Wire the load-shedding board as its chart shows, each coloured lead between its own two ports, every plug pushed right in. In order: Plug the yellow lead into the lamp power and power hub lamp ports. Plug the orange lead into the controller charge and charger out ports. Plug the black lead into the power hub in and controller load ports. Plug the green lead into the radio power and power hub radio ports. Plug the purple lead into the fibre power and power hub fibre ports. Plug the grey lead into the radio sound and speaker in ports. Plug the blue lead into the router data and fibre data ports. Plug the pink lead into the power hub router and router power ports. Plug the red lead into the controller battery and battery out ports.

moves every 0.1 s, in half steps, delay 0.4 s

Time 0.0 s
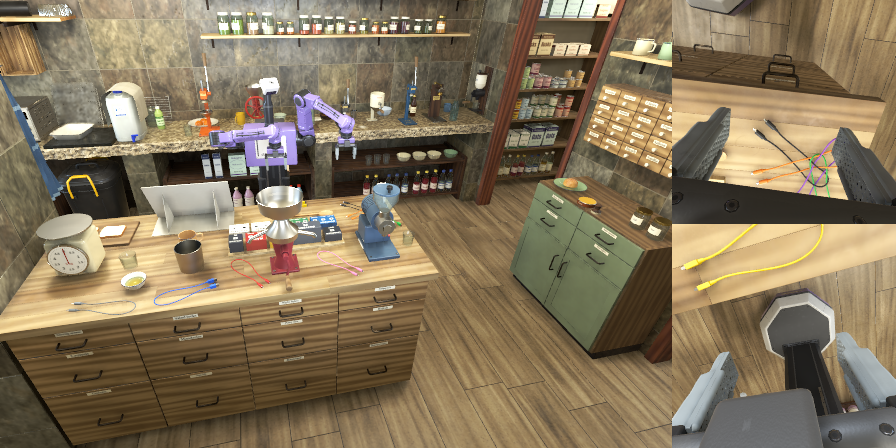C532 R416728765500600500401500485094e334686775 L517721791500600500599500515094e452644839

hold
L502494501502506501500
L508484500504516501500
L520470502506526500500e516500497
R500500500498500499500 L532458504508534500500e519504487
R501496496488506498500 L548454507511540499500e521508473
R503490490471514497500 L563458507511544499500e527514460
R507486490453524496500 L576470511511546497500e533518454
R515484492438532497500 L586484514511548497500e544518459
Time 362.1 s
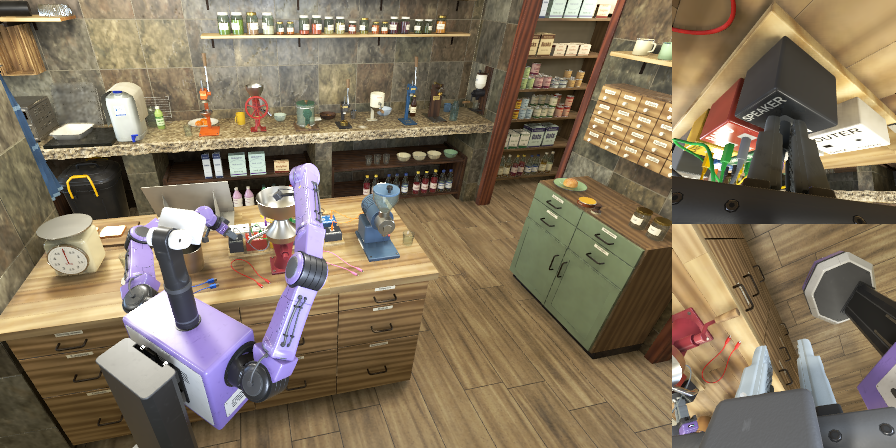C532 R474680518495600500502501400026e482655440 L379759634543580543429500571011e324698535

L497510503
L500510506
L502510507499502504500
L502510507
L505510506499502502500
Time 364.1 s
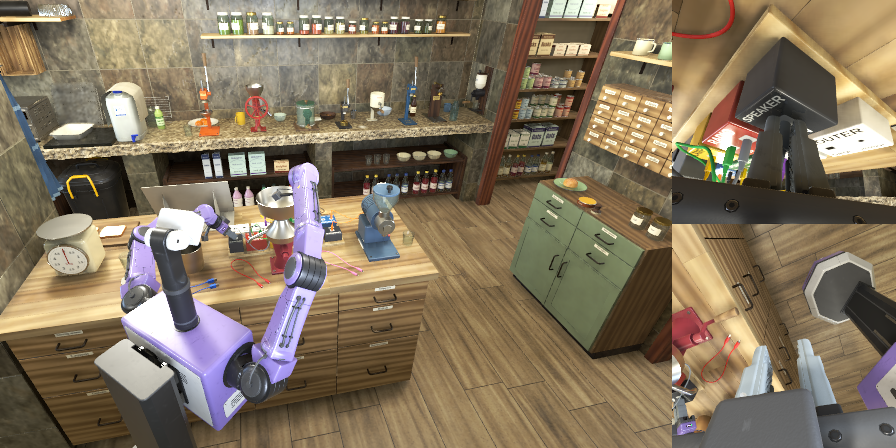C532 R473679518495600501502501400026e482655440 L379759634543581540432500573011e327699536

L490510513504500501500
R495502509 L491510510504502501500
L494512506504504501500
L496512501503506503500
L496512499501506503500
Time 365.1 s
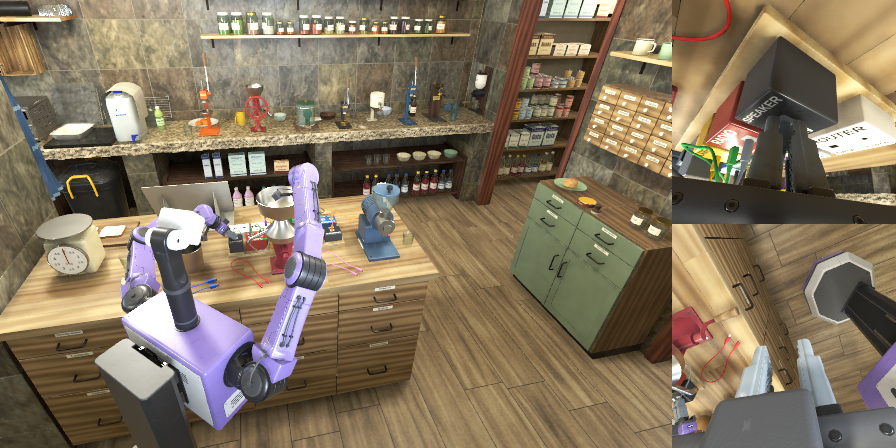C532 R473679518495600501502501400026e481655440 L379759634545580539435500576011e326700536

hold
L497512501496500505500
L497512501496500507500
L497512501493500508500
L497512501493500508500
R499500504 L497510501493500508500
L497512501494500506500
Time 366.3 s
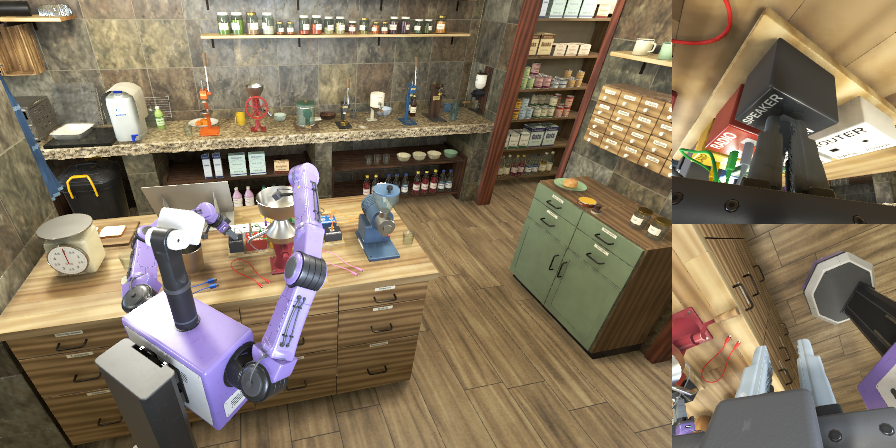C532 R473680518495600501502501400026e482655440 L380760635542584536435499576011e329699537

L496536501
L496540501
L500506506498500499500
hold
hold
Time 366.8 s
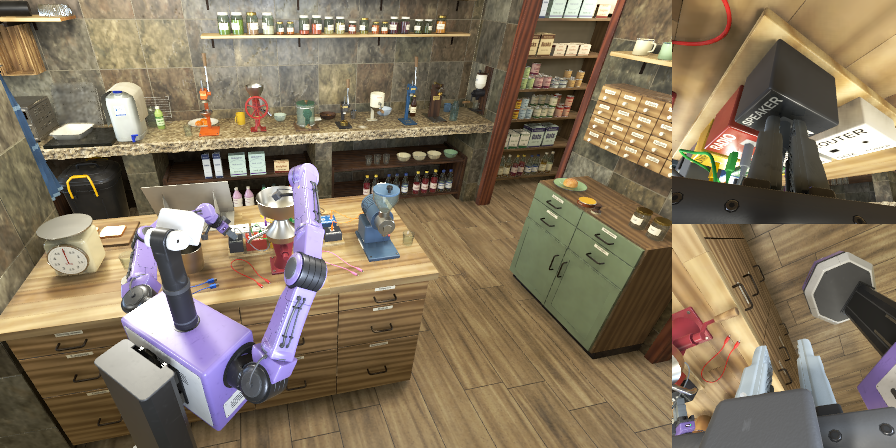C532 R473679517495600501502501400026e482655440 L380760635542583537435499576011e329700537

hold
hold
L498506506
L501502503500500500500
hold
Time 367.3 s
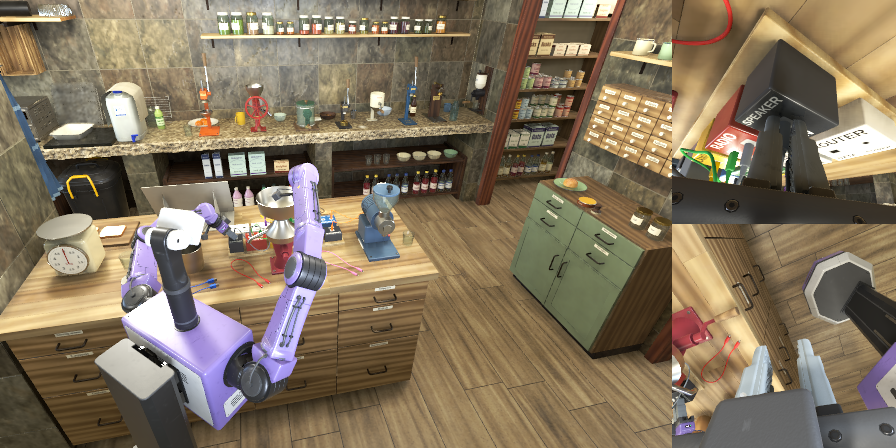C532 R473680518495600500502501400026e482655440 L380760635543583536435500576011e329700537

hold
hold
L500500500
hold
hold
hold
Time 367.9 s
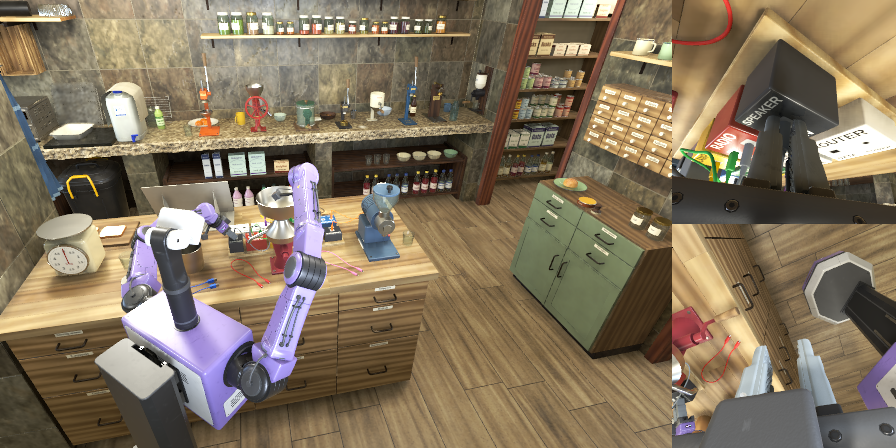C532 R473679518495600500502501400026e481655440 L380760635543583536435500576011e329700537

hold
L502500501500500500516
hold
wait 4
L497500501
L496500501
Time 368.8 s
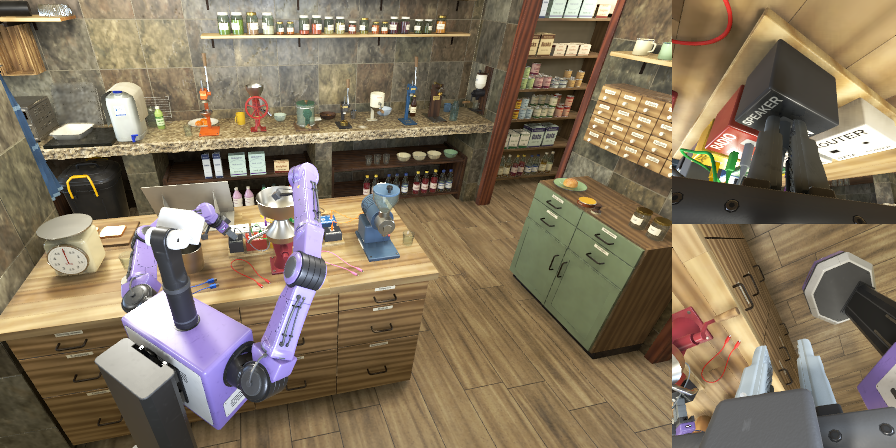C532 R473680518495600500502501400026e482655440 L380760635543583536435500576011e329699537

L492498500502500501500
L492496498
L493492496
L494490494
L488486492
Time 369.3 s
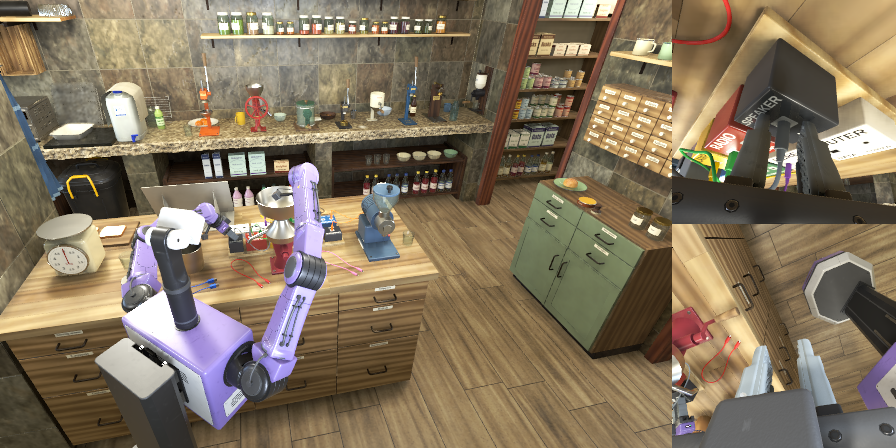C532 R473680518495600500502500400026e482655440 L380760635543583536436500576027e329699537

L481480488
L476474484
L472468481
L456460474
L427448465
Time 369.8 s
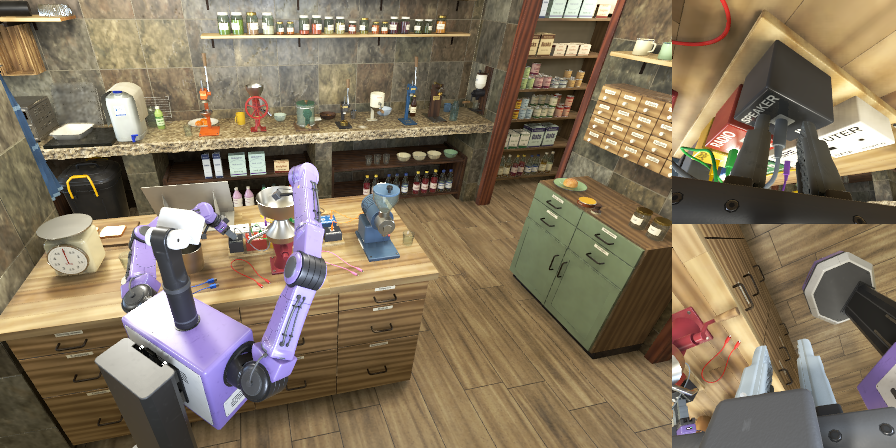C532 R473680518495600500502500400026e482655440 L378759634542583537435499576027e327698536

L399442460499498502500
L376446461497494503500
L366456465494488505500
L366462467491480508500
L391460466488470511511
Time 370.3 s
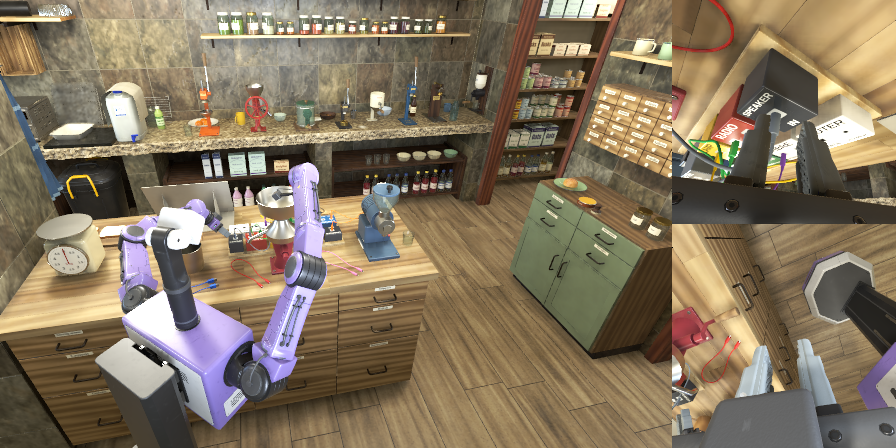C532 R473680519495600500502500400026e482655440 L370752630542583537435499576027e318696532

L432446462483460516500e472504475
L487442462481458515500
L535444469483460516500
L567454479486468512500
L576466486487472508500
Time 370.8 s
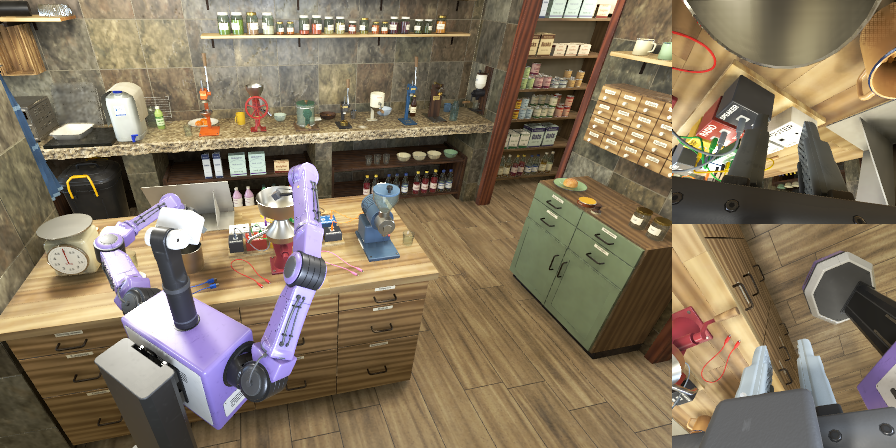C532 R473680519495600500502500400026e482655440 L345742623536585538428499569038e302699521

L561480492490480505500
L537490495
hold
hold
hold
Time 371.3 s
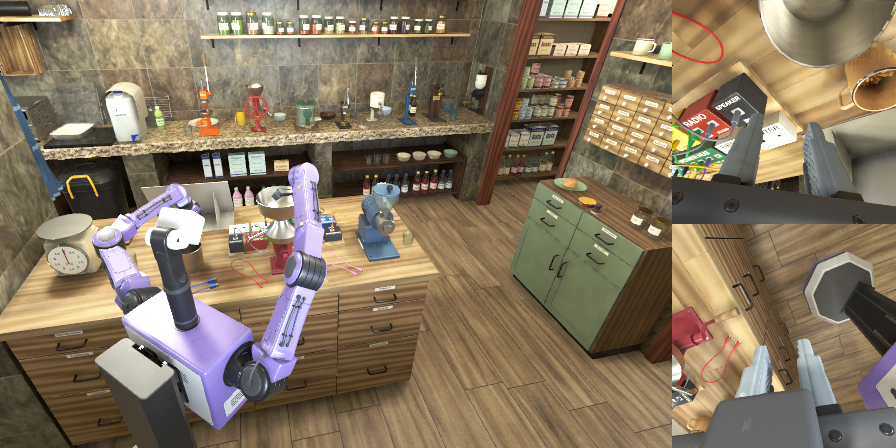C532 R473680518495600500502500400026e482655440 L350732617519592535413499549038e306691522

hold
B500500501
B500500511
B499500529
R496500501 L494500498 B498500546
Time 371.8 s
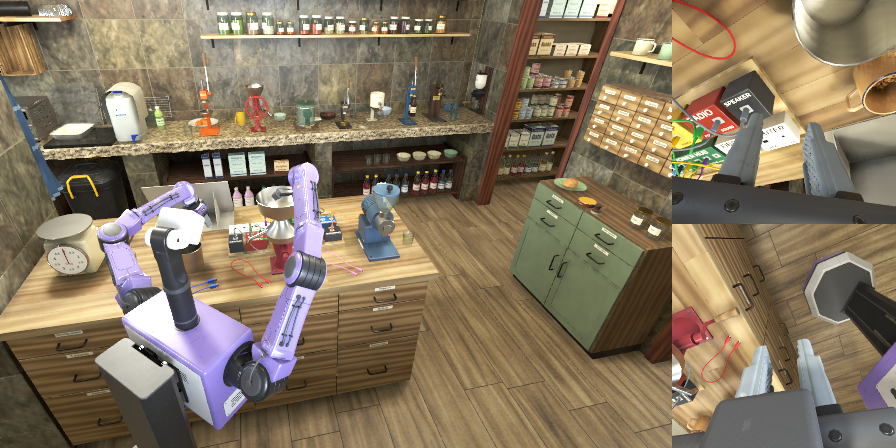C532 R473680518495600500502500400026e482655440 L354731616516593533410499545038e309688523

R491498501 B498500553
L492500498500498500500 B498500549
B498500534
L506498500 B499500515
R511502497 L512496502 B500500508
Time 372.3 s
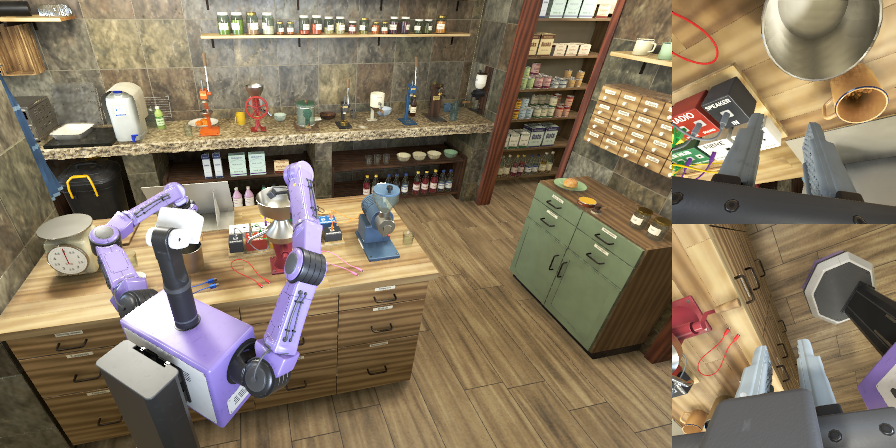C532 R466680524494600500509501400026e480655446 L341730613513593534407499538038e302688516

B500500513
B500500526
L492502500 B500500538
L489502496 B500500548
R494498500 B500500557
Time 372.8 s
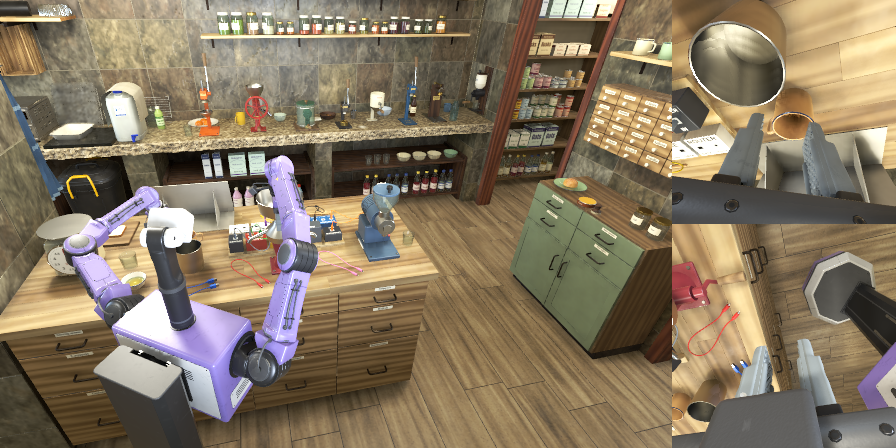C532 R453680531495600499520500402026e476655455 L319730605509593536404499527038e292688505

B500500564
L501498498 B500500570
B500500574
B501500578
B501500579
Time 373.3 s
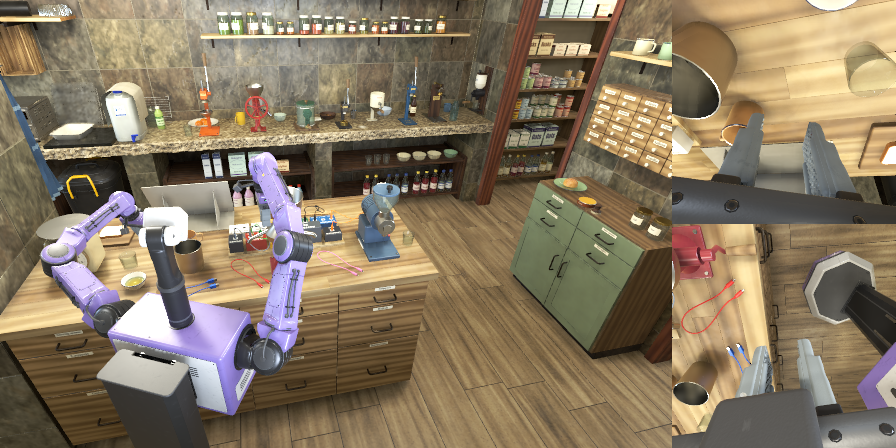C532 R436680539495600499535500406026e470655467 L292731592503593536401499512038e280688489

R498500499 B500500579
B500500577
B500501575
B500501570
B499501564
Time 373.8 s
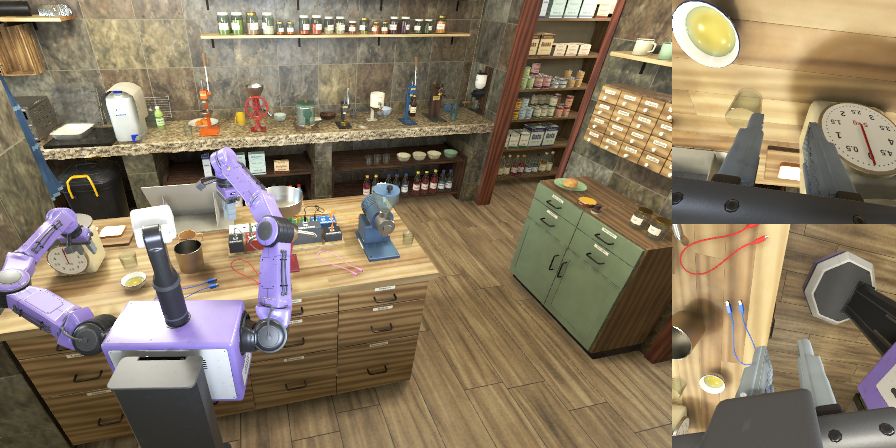C532 R401680547496600497560500420026e454655488 L248731557493593536401499483038e266688455

R502500501 B499501557
B500501549
L504498501 B500501539
R503500503 B500501527
R505500504 L503500505 B499501516
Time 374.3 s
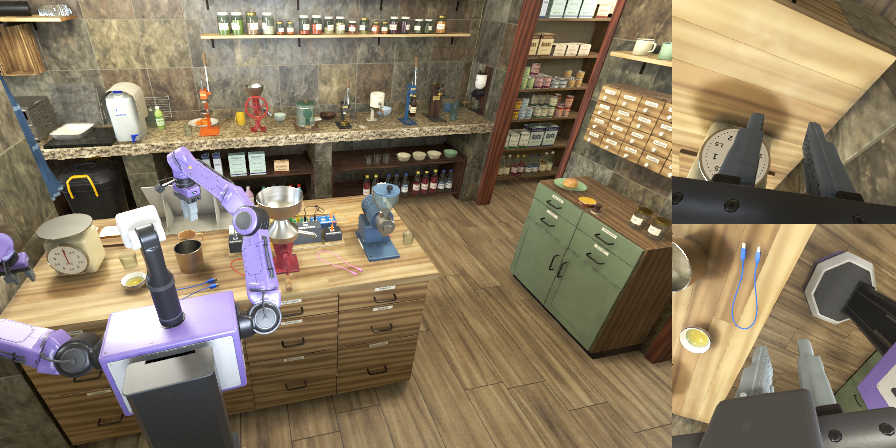C532 R367680544497600496579500439026e434655502 L217731513484593533409499458038e262688419

L503498505500502500500
hold
L503498503
hold
hold
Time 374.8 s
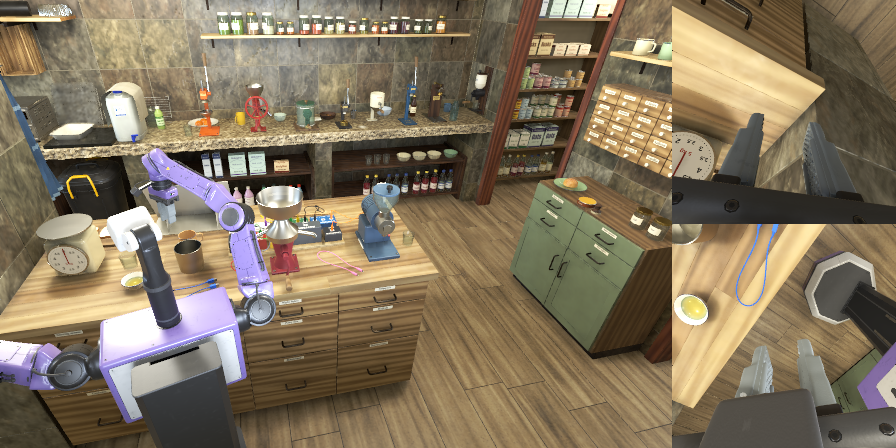C532 R352680540497600496586500450026e423655507 L207731489480593531416499446038e263688402

hold
hold
hold
R503502503502518494511 B500500500
R506506508502536488500
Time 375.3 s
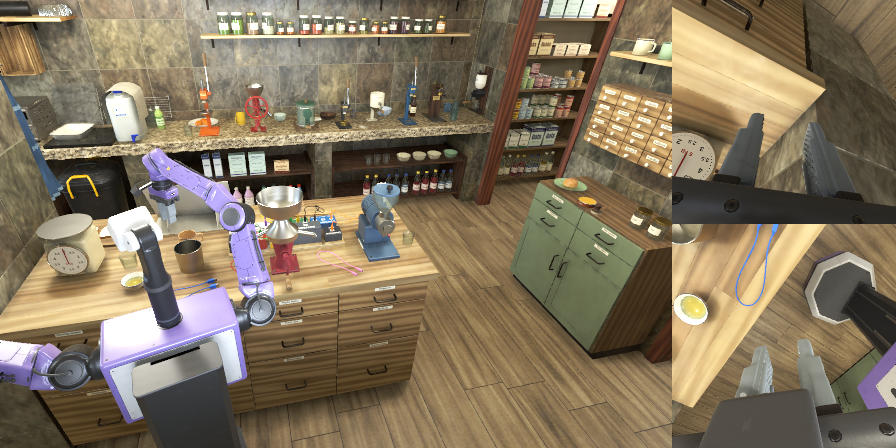C532 R352680540497600496586501450026e424655506 L207730490480593531415499447038e263688402

R510514514503556482500
R517520520507568479500
R522526524510576476500
R526530525512580476500
R528534525516580476500
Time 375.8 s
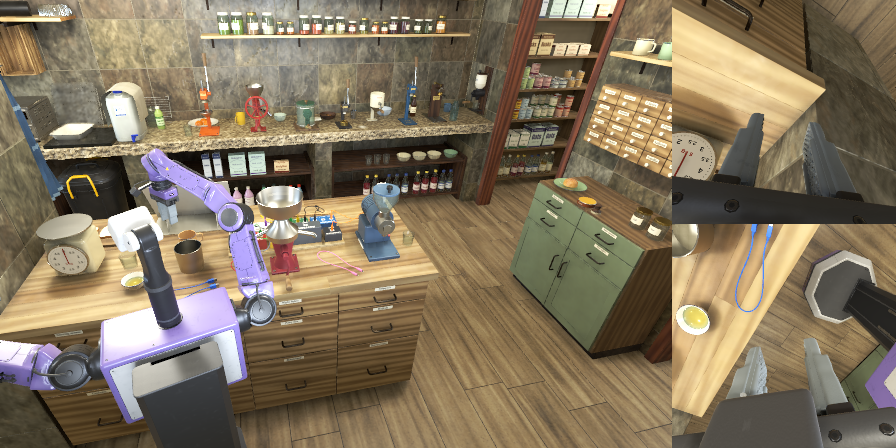C532 R353680540499600496582499443037e423655506 L207730490480593531415499447038e263688402

R530536526518580476500
R530540526522578477500
R530542526525578481500
R527546527527576481500
R527548527529576482500
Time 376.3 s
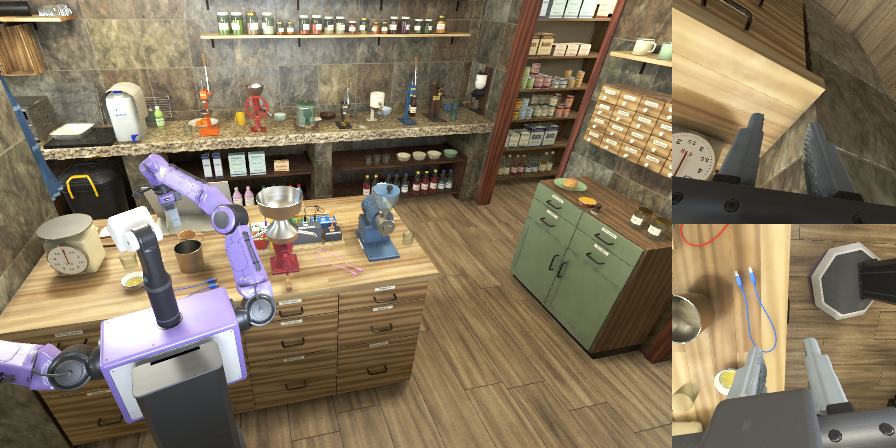C532 R357686545516599499537494407037e418655505 L207731490480593531415499447038e263688402

R526550525533576483500
R524554524534576484500
R522556524538574485500
R521556521540570487500
R517558520540568487500e491512508
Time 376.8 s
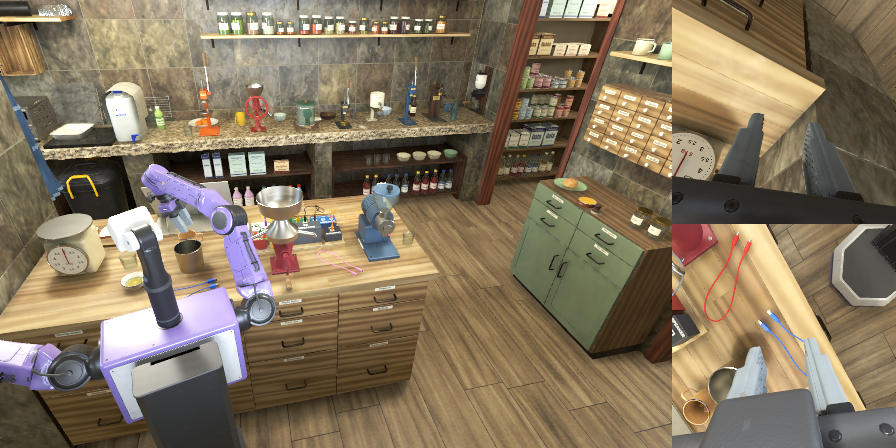C532 R363695551531595504483509402037e417657506 L207731490480593531415499447038e263688402

R515558519541564490500e489510507
R514556517540562492500
R512556516542558494500
R510556514542554494500
R508554513541552496500
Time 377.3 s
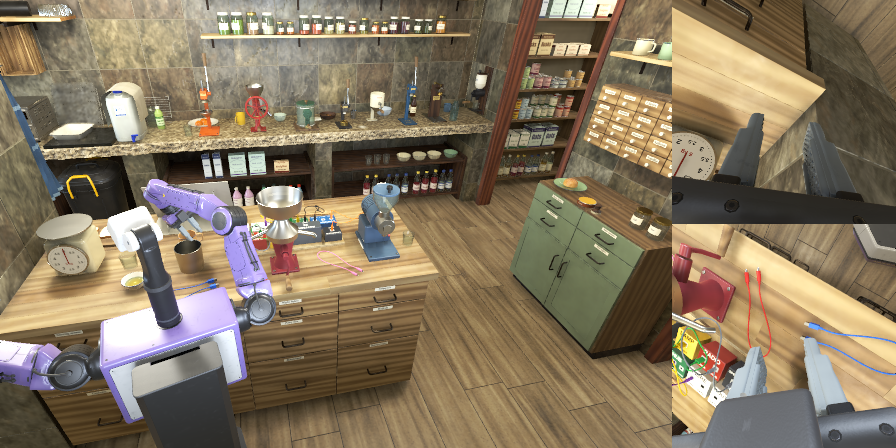C532 R367705555542590509444534425037e416659508 L207731490480593531415499447038e263688402

R507554513540550498500
R505552512540548498500
R503552509540544500500
R501552509540544500500
R501552509541542502500
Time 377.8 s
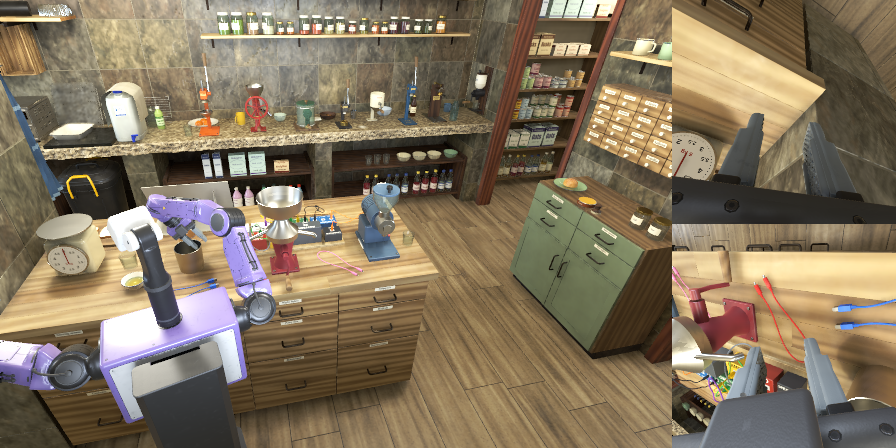C532 R369718559553584515422555470037e414662510 L207731490480593531415499447038e263688402

R500554508541542502500
R498554508543542503500
R496556507545542504500
R494558506546542506500
R492560504550544507500
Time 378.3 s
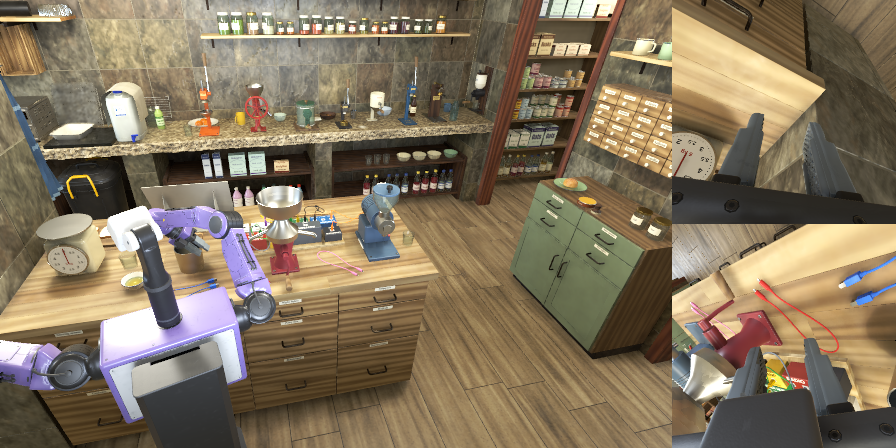C532 R370729561558579520419557513037e411666513 L207731490480593531415499447038e263687402

R489562503551544510500
R487566502553546510500
R481568500557544513500
R477574499556544515500
R471578497554540515500
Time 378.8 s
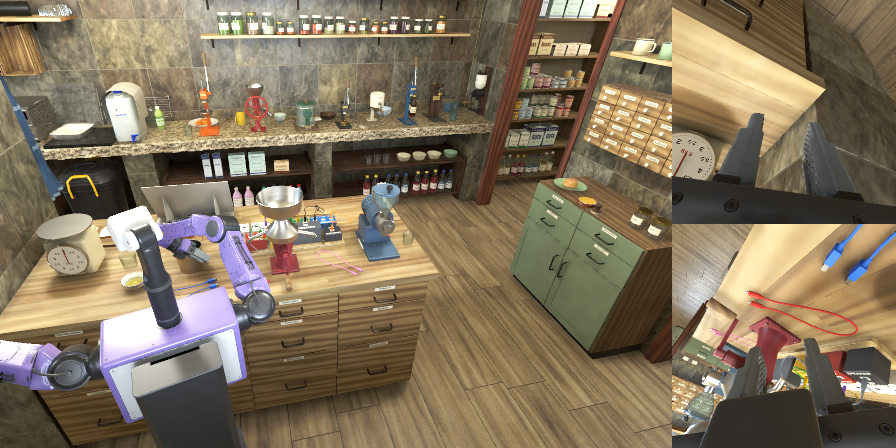C532 R369741562563573527427544553037e407672516 L207731490480593531415499447038e263687402

R468582496546534514500
R470580497532522510500
R474572496
R482558498
R488542498
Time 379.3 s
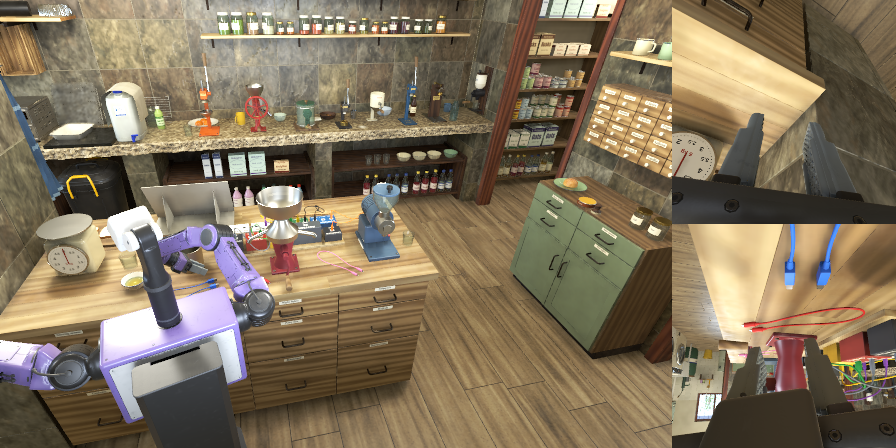C532 R364755562566567533447511584037e400682517 L207731490480593531415499447038e263687402

R494524498
hold
hold
hold
hold
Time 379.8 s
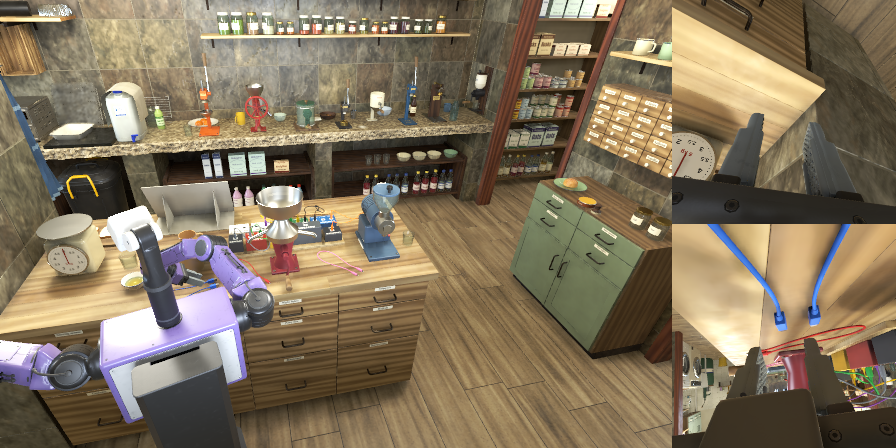C532 R360768562567565536453500588037e394693517 L207731490480593531415499447038e263687402

R515512507500502500491
R527524513
R534530517
R534530517
R531526514
R526524510
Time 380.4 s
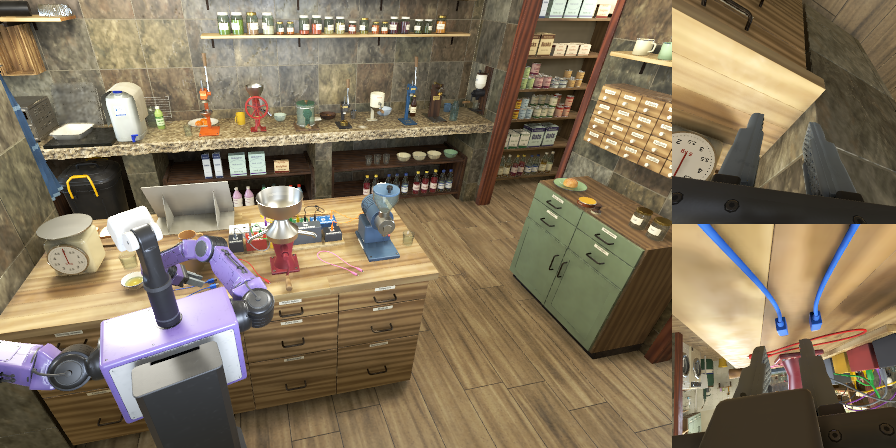C532 R360770562567566536453500588028e394694518 L207731489480593531415499447038e263687402

R518522508500502500500
R515522507
R511520505
R509518505
R506512502
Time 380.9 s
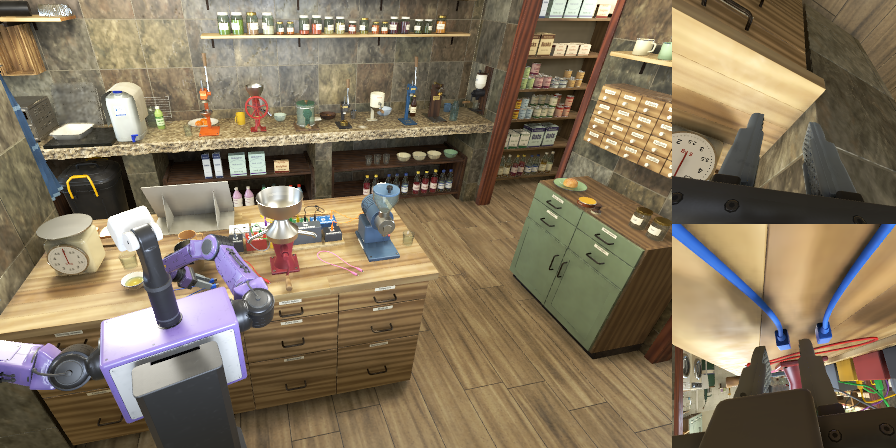C532 R367775565567565535453500588028e398696521 L207731490480593531415499447038e263687402

hold
hold
R502506501499500502472
hold
hold
